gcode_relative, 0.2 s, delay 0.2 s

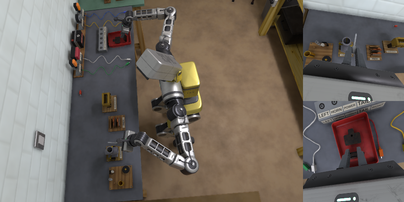R 324 -564 68, 44 -4 -90, -9 -100 0, 21. L 411 323 205, 71 -18 -68, -25 -97 0, 13. Base. Camera 157 660 1505, 2 -40 -92, -98 15 -9

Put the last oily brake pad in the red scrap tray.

T1 G91 G1 X9.0 Y-0.8 Z-12.3 A0.0 B0.0 C0.0 S0.3
T2 G91 G1 X0.0 Y0.0 Z0.0 A0.0 B0.0 C0.0 S0.4
